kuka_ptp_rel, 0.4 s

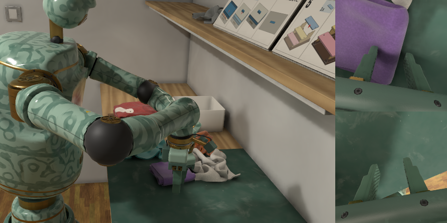R joints 101 53 -97 114 -123 102 -141, 459 -234 153, 0 0 -100, -15 -99 0, 39. L joints 78 3 -86 72 108 -121 129, 489 16 33, -7 20 -98, 32 -92 -21, 43. Torso joints 272. Base. Camera 365 -1118 693, 6 94 -35, 100 -4 5

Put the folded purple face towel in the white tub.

L: PTP_REL {A1 -0.84, A2 0.11, A3 0.18, A4 -0.52, A5 -1.37, A6 1.26, A7 -0.80}
